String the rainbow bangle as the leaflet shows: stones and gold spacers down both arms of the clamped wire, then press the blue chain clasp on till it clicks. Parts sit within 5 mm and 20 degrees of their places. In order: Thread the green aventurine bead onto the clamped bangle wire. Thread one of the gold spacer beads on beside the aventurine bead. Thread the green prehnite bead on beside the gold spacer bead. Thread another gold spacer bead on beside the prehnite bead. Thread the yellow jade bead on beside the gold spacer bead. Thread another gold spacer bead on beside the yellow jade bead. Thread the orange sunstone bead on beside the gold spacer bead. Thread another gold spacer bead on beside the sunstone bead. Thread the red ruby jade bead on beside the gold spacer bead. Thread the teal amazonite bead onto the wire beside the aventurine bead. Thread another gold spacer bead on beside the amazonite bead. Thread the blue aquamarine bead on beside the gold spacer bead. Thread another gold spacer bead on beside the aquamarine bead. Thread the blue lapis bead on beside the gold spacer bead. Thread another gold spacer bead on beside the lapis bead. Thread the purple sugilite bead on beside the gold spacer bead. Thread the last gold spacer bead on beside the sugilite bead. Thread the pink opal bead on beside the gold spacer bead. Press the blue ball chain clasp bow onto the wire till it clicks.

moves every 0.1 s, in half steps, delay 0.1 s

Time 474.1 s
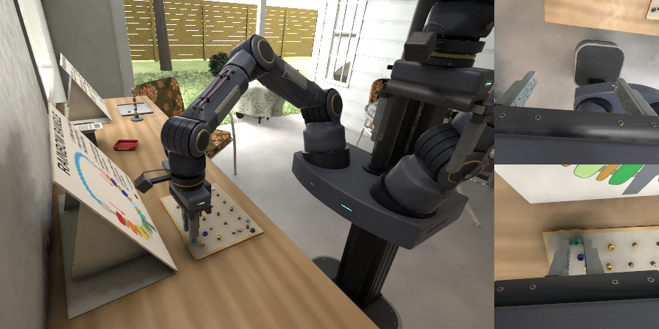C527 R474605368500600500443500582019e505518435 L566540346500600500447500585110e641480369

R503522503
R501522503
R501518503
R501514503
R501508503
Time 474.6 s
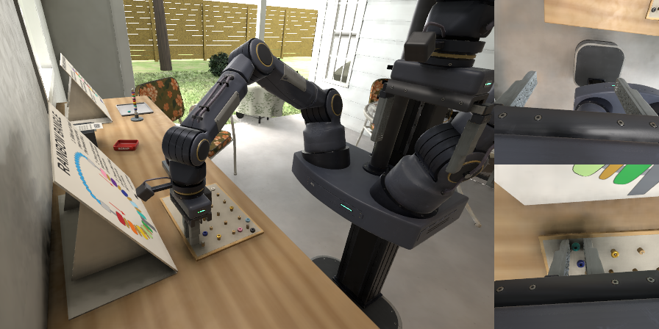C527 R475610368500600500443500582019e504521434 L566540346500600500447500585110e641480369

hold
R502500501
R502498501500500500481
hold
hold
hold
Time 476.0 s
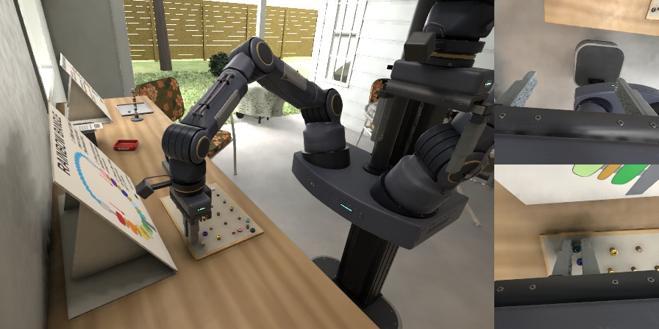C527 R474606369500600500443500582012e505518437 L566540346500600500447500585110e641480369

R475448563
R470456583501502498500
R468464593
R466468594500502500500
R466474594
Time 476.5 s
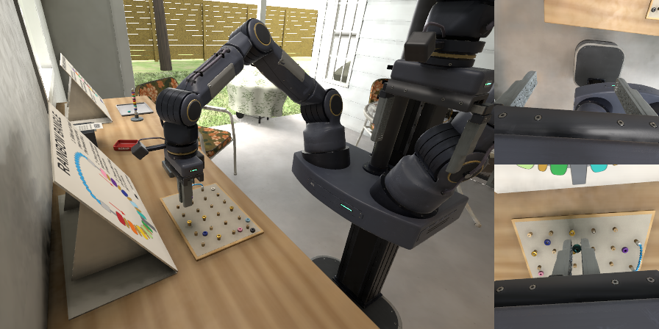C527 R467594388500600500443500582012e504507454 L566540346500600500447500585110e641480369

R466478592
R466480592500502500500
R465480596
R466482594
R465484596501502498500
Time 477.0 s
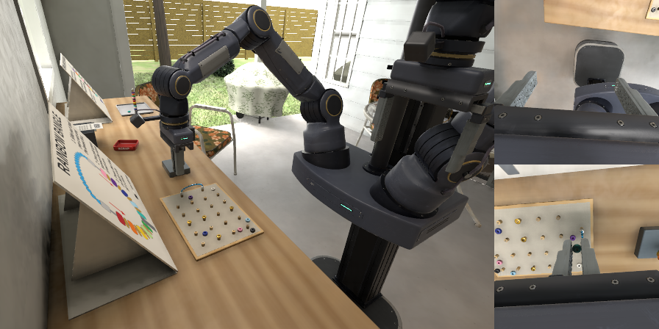C527 R457588414499600500444500583012e505500472 L566540346500600500447500585110e641480369

R468486595
R465488596500502500500e505496553
R466490594e505500549
R466490594502502501500e505500543
R467494590
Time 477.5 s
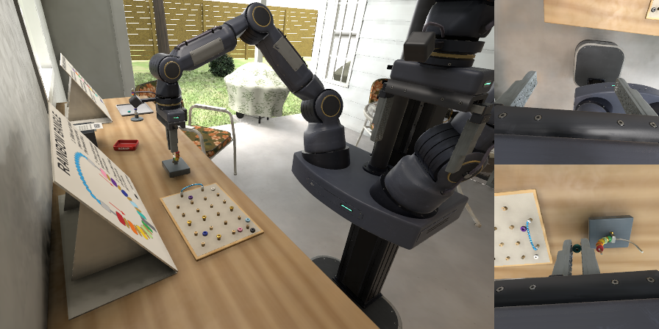C527 R449585437500600499446501584012e507499483 L566540346500600500447500585110e641480369

R470498583
R477502564
R482504551
R490506532
R496506516500502500500
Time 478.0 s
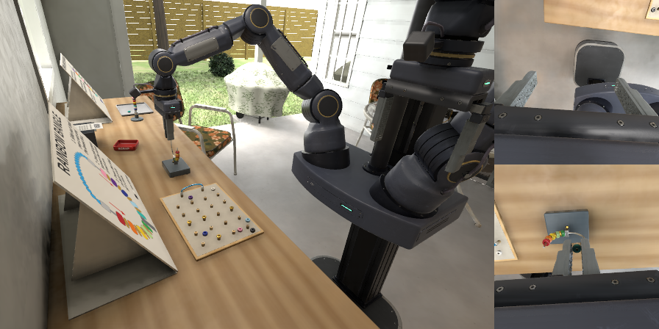C527 R441585457500600500446500584012e507500490 L566540346500600500447500585110e641480369

R500502506
R501500503
hold
hold
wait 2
R505498498
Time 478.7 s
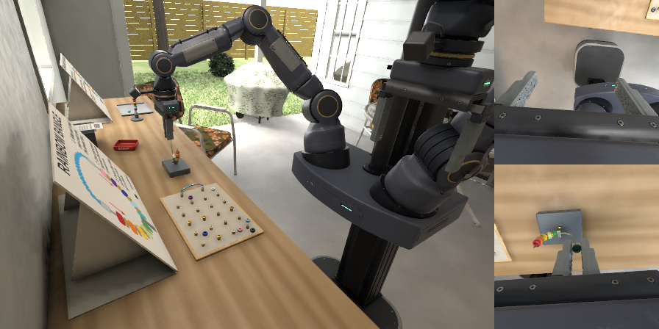C527 R440586460500600500447500585012e506501491 L566540346500600500447500585110e641480369

hold
R503498499
hold
hold
R502502501
R502506501
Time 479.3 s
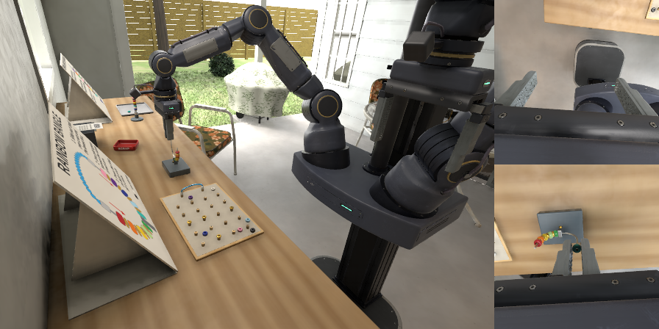C527 R440587459500600500447500585012e506501491 L566540346500600500447500585110e641480369

R502508501
R502510501
R502512501
R502512501
R502508501
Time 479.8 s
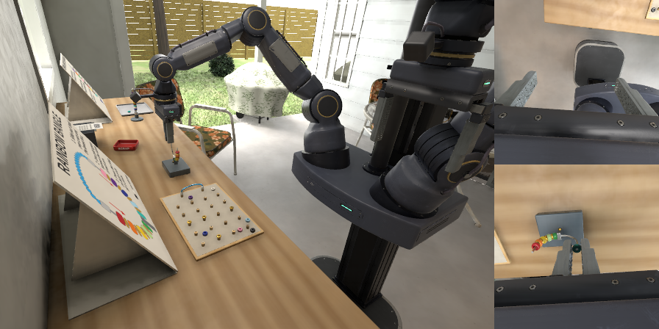C527 R440590459500600500447500585012e506502491 L566540346500600500447500585110e641480369

hold
hold
hold
R502498501499500502510
R502498501499500502506
hold
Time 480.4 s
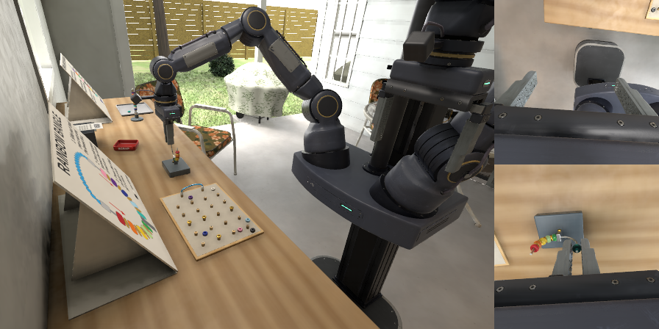C527 R440591459500600500447500585012e506502491 L566540346500600500447500585110e641480369

hold
R503488499
R502474501
R516470487
R539480461
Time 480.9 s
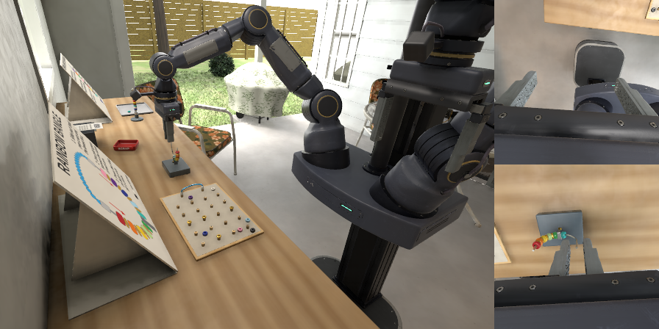C527 R441587458500600500447500585018e507500491 L566540346500600500447500585110e641480369

R556490438
R569498426
R575502422
R576506420
R574508419
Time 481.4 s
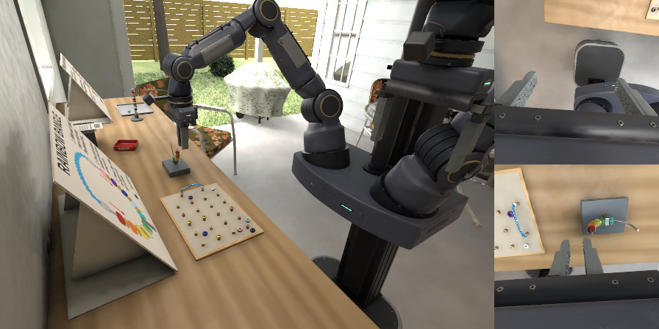C527 R460587438499600500447500585018e513494485 L566540346500600500447500585110e641480369

R573510421
R573512421e497500469
R573516421
R576522420
R573524423
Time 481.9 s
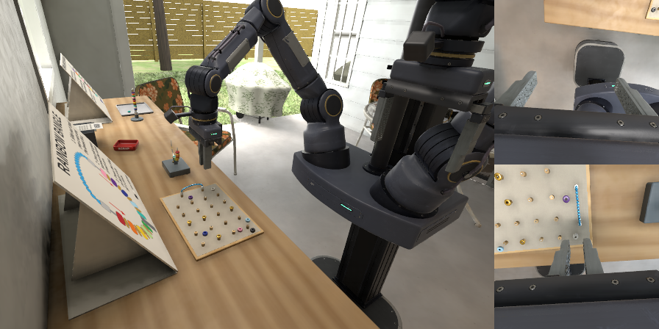C527 R477590418499600500447500585018e513493478 L566540346500600500447500585110e641480369

R569528426
R562536434
R551538447
R535538464
R522534481
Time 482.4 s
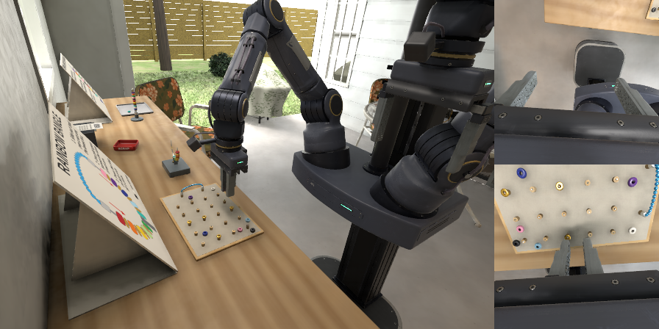C527 R494601399500600500447499585018e512496460 L566540346500600500447500585110e641480369

R512526492
R505514498
hold
hold
hold
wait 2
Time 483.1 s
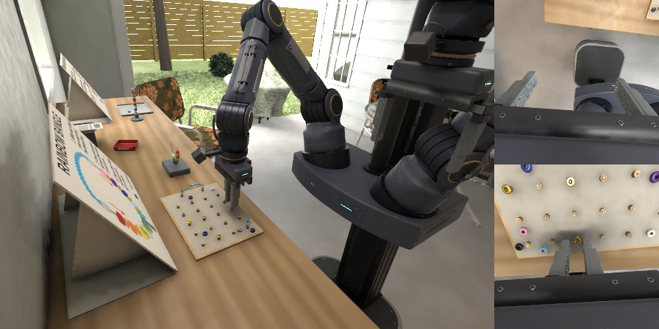C527 R496605398500600500447500585018e511498458 L566540346500600500447500585110e641480369

R499498504
hold
hold
hold
R502508501
R502516501
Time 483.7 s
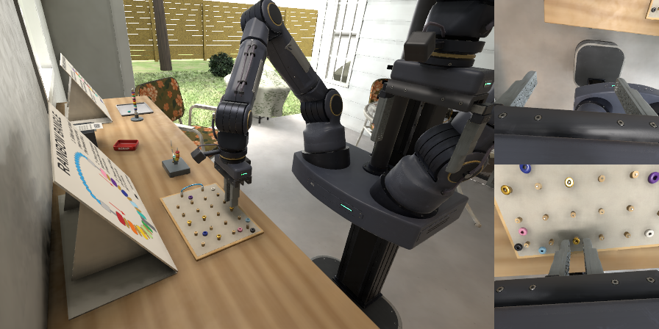C527 R495605398500600500447500585018e511498458 L566540346500600500447500585110e641480369

R501516503
R499514502
R499510502
R501506503
hold
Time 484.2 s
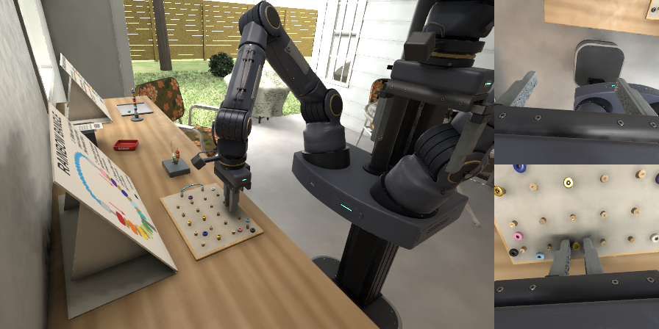C527 R495609398500600500447500585018e510500457 L566540346500600500447500585110e641480369

R502500501
R500500500500500500482
hold
hold
hold
hold
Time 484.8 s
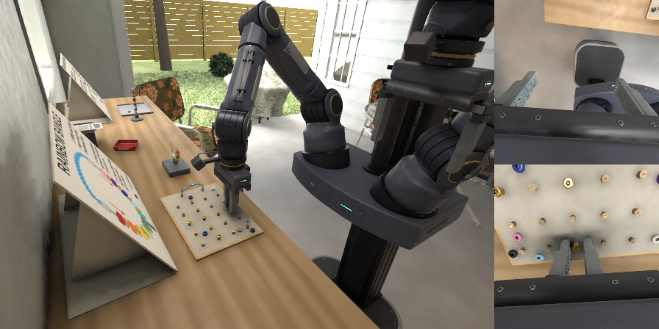C527 R495609398500600500447500585011e509500456 L566540346500600500447500585110e641480369

hold
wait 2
R502486501
R500470504
R486454518
R471444536
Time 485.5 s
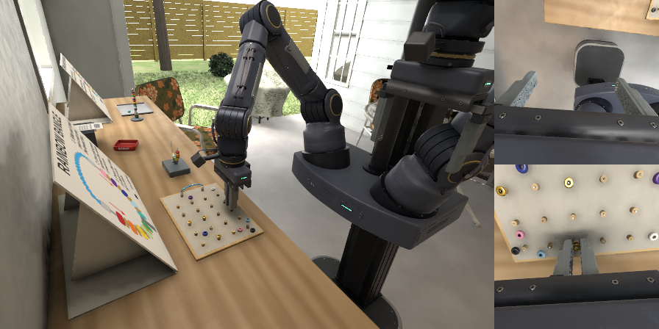C527 R495606398500600500447500585010e510498458 L566540346500600500447500585110e641480369

R452442557
R441452569
R431460578e499494564
R430468580
R430472582
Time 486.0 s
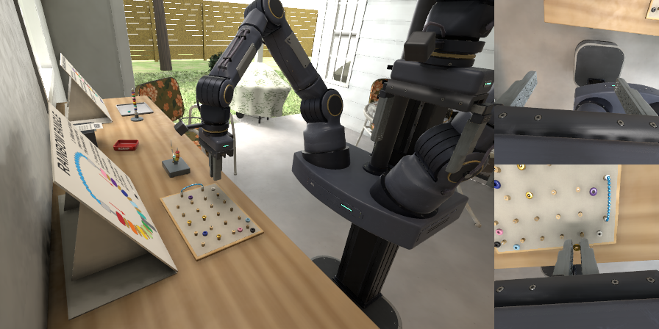C527 R479592416500600500447500585010e513493477 L566540346500600500447500585110e641480369

R431476578
R428478581
R430482582
R429484584
R427488583
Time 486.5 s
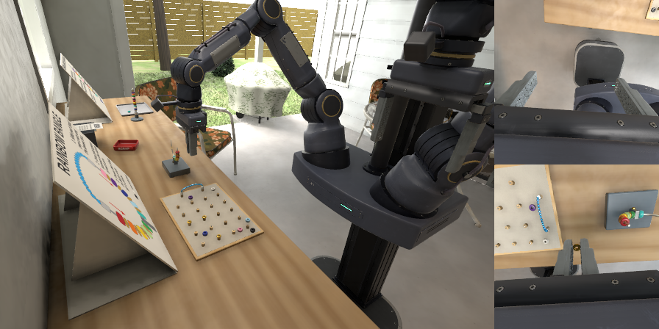C527 R460586438500600500447500585010e512494486 L566540346500600500447500585110e641480369

R431492578
R439496569
R450500558
R464504544
R478506528
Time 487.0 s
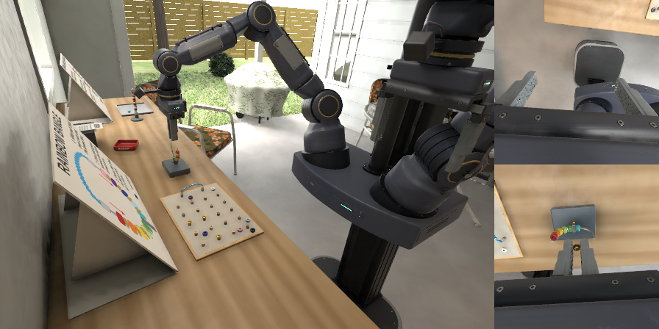C527 R444585456500600500447500585010e509498490 L566540346500600500447500585110e641480369

R490506515
R498504506
hold
hold
hold
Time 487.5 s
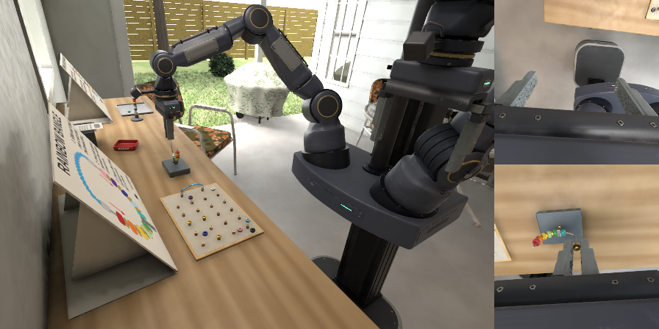C527 R441587460500600500447500585010e507500491 L566540346500600500447500585110e641480369

hold
hold
R503498499
hold
R503498499
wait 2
R502502501
R502504501
R502508501
R502510501
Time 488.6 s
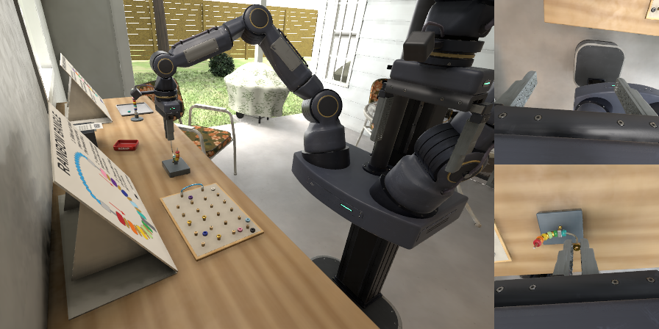C527 R441587459500600500447500585010e507500491 L566540346500600500447500585110e641480369

R504512501
R504512501
R502508501
hold
hold
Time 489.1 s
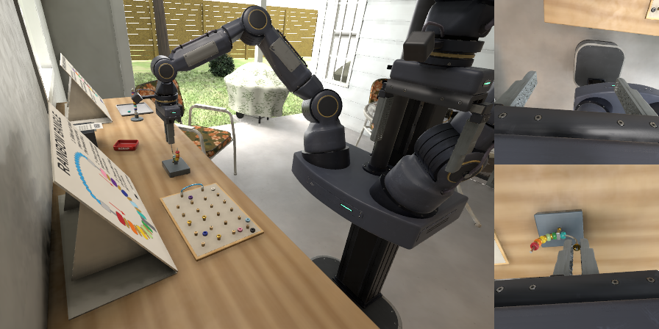C527 R441590459500600500447500585010e506501491 L566540346500600500447500585110e641480369

hold
R503498499500500500510
R503498499500500500509
hold
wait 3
R502490501
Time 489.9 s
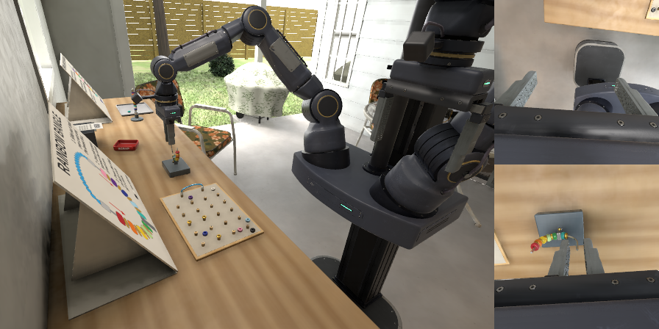C527 R441590459500600500447500585019e506501491 L566540346500600500447500585110e641480369

R502474501
R513468488
R535480466e515486499
R553490446
R566496435
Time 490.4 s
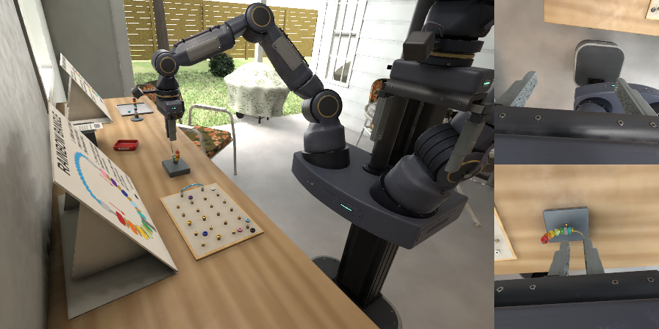C527 R445586454500600500447500585019e510497490 L566540346500600500447500585110e641480369

R571500427
R571504429
R571504429
R571504427
R571506427
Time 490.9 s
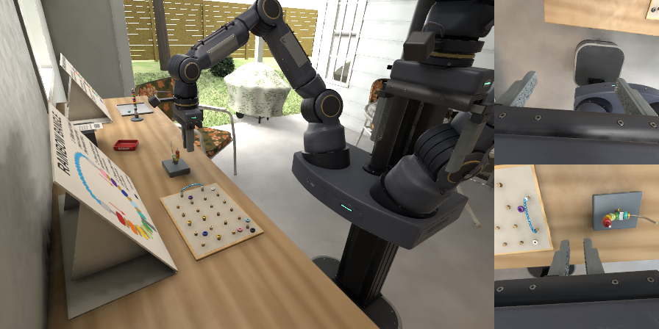C527 R464586434500600500447499585019e514493484 L566540346500600500447500585110e641480369

R571510429
R571512429
R571512429
R568514430
R568516430e493508457
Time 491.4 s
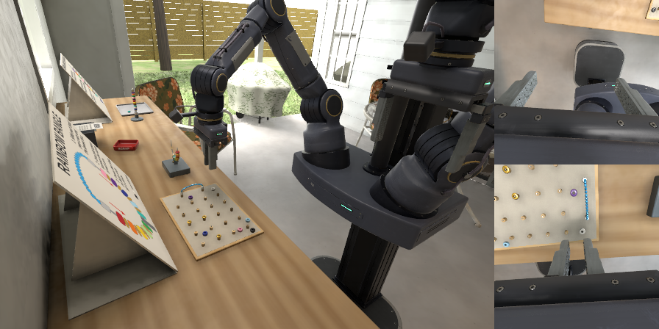C527 R483589414500600500447499585019e515492473 L566540346500600500447500585110e641480369

R571518429
R570522431
R566528435
R557532441
R546534453
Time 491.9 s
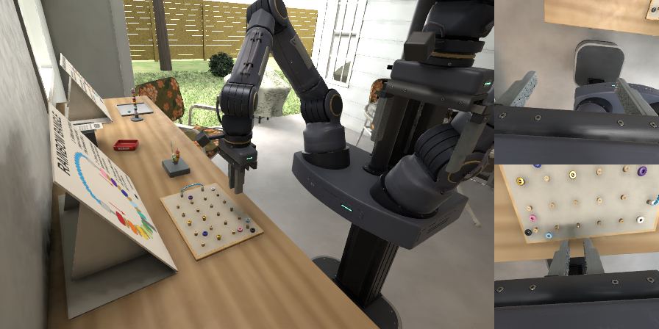C527 R501596395500600501447499585019e514495457 L566540346500600500447500585110e641480369

R534534468
R521530480
R510522491
R504512500
R501504503
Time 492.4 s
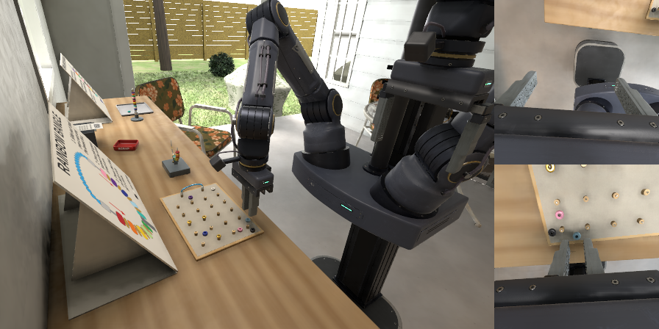C527 R507604388500600500447500585019e514498450 L566540346500600500447500585110e641480369

hold
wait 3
R500500504
hold
hold
hold
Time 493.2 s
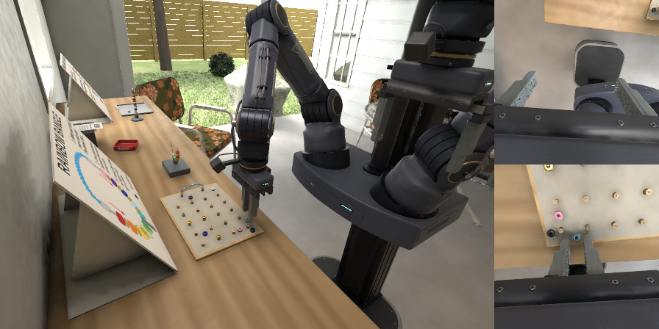C527 R507605388500600500447500585019e514498450 L566540346500600500447500585110e641480369

R501510503
R501520503
R499524502
R499518502
R501514503
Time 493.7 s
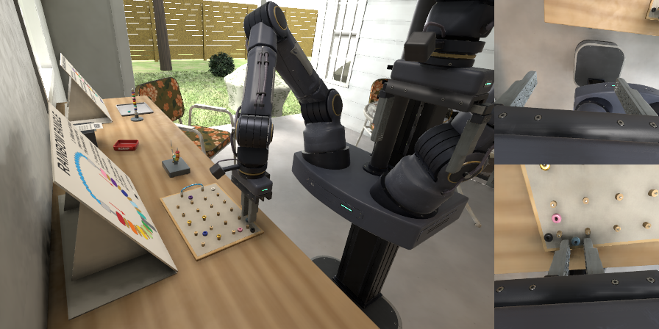C527 R507609388500600500447500585019e513500448 L566540346500600500447500585110e641480369

R501508503
hold
hold
R502498501500500500481
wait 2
R501500503
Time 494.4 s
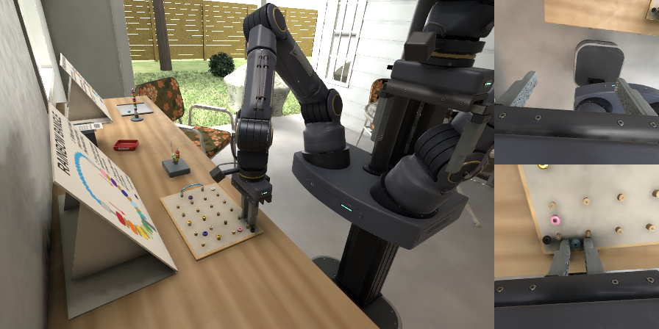C527 R507611388500600500447500585017e512501448 L566540346500600500447500585110e641480369

hold
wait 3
R501482503
R498464506
R487452516
R473448530
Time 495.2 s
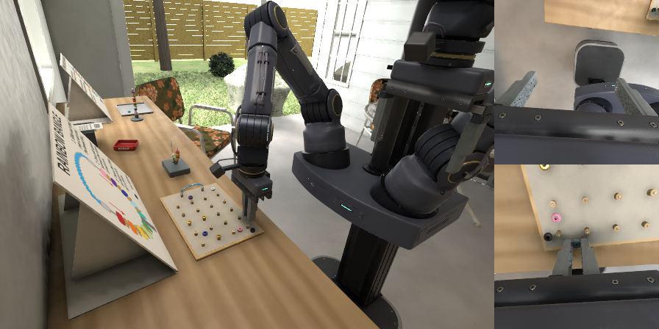C527 R507606389500600500447500585012e514498452 L566540346500600500447500585110e641480369

R457448550
R443454564e495484569
R436464572
R435470574
R435474574
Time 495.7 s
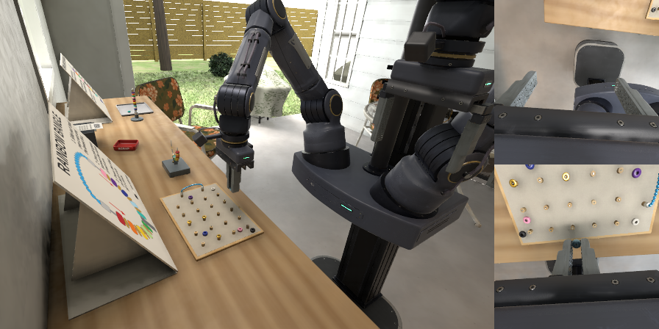C527 R492594405500600500447500585012e514493469 L566540346500600500447500585110e641480369

R435476574
R435478574
R434480575
R435484574
R435486574
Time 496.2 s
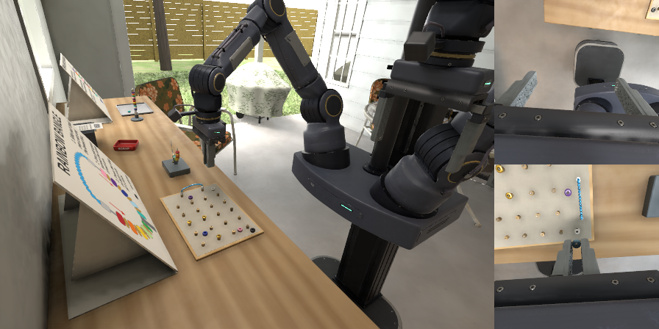C527 R476588423500600500447500585012e515492479 L566540346500600500447500585110e641480369

R432486577
R432488575
R432490575
R436492572e484516526
R439494569
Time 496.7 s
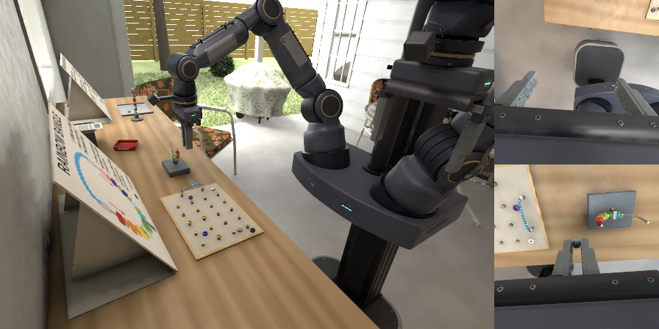C527 R457585443500600500447500585012e513494487 L566540346500600500447500585110e641480369

R446498563
R454502553
R465504540
R479506526
R490506513
